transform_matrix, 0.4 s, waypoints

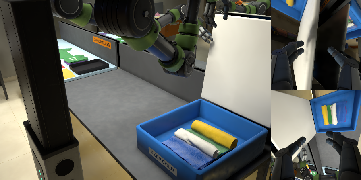R 632 -102 1461, 29 -1 -96, -95 11 -29, 55, tips 0 -36 146, 12 35 147, -12 36 147. L 885 130 1297, 26 -73 -64, 89 44 -13, 65, tips 0 42 145, 12 -40 147, -12 -40 147. Base. Camera -266 -772 1644, 51 75 -42, 82 -58 -4
right matrix: -0.104 -0.951 0.291 0.632 -0.994 0.107 -0.005 -0.102 -0.026 -0.290 -0.957 1.461; gripper: 0.055; thumb: 0.000 -0.036 0.146; index: 0.012 0.035 0.147; middle: -0.012 0.036 0.147
left matrix: -0.374 0.890 0.259 0.885 0.533 0.435 -0.726 0.130 -0.759 -0.133 -0.637 1.297; gripper: 0.065; thumb: 0.000 0.042 0.145; index: 0.012 -0.040 0.147; middle: -0.012 -0.040 0.147
base: 0.000 0.000 0.000

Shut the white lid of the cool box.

right thumb: 0.000 -0.037 0.146; index: 0.012 0.036 0.147; middle: -0.012 0.035 0.147
left matrix: -0.374 0.891 0.260 0.884 0.533 0.435 -0.726 0.089 -0.759 -0.133 -0.637 1.297; thumb: 0.000 0.041 0.146
